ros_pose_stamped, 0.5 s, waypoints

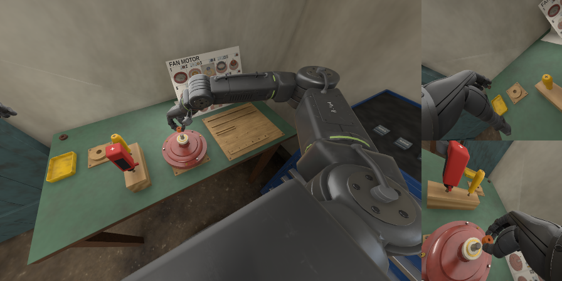R 497 -91 164, 0 0 -100, 76 65 0, 14, tips 13 26 104, 20 52 105, 6 52 105, -9 36 47, -18 36 43. L 502 270 348, 0 0 -100, -100 0 0, 81, tips 13 10 103, 18 -89 104, 3 -90 105, -11 -90 102, -24 -88 86. Base. Camera 119 -33 569, 53 -27 -80, -46 -89 0
right_pose: {position: {x: 0.4973, y: -0.0906, z: 0.1644}, orientation: {x: -0.420, y: -0.907, z: -0.001, w: 0.001}}
right_gripper: {position: 0.0136}
right_thumb: {thumb_x: 0.0129, thumb_y: 0.0257, thumb_z: 0.1043}
right_index: {index_x: 0.0198, index_y: 0.0519, index_z: 0.1053}
right_middle: {middle_x: 0.0057, middle_y: 0.0518, middle_z: 0.1049}
right_ring: {ring_x: -0.0086, ring_y: 0.0364, ring_z: 0.0469}
right_little: {little_x: -0.0183, little_y: 0.0357, little_z: 0.0427}
left_pose: {position: {x: 0.5020, y: 0.2700, z: 0.3477}, orientation: {x: 0.707, y: -0.707, z: -0.001, w: 0.000}}
left_gripper: {position: 0.0806}
left_thumb: {thumb_x: 0.0127, thumb_y: 0.0103, thumb_z: 0.1033}
left_index: {index_x: 0.0177, index_y: -0.0891, index_z: 0.1042}
left_middle: {middle_x: 0.0033, middle_y: -0.0896, middle_z: 0.1052}
left_ring: {ring_x: -0.0105, ring_y: -0.0901, ring_z: 0.1021}
left_little: {little_x: -0.0237, little_y: -0.0879, little_z: 0.0857}
base: {forward: 0.0000, left: 0.0000, turn_left: 0.000}

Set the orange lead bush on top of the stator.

right_pose: {position: {x: 0.4975, y: -0.0920, z: 0.1631}, orientation: {x: -0.420, y: -0.907, z: -0.001, w: 0.001}}
right_gripper: {position: 0.0000}
right_thumb: {thumb_x: 0.0139, thumb_y: 0.0433, thumb_z: 0.0984}
right_index: {index_x: 0.0188, index_y: 0.0439, index_z: 0.1021}
right_middle: {middle_x: 0.0049, middle_y: 0.0411, middle_z: 0.0996}
right_ring: {ring_x: -0.0089, ring_y: 0.0358, ring_z: 0.0467}
right_little: {little_x: -0.0180, little_y: 0.0357, little_z: 0.0426}
left_pose: {position: {x: 0.5022, y: 0.2699, z: 0.3476}, orientation: {x: 0.707, y: -0.707, z: -0.001, w: 0.001}}
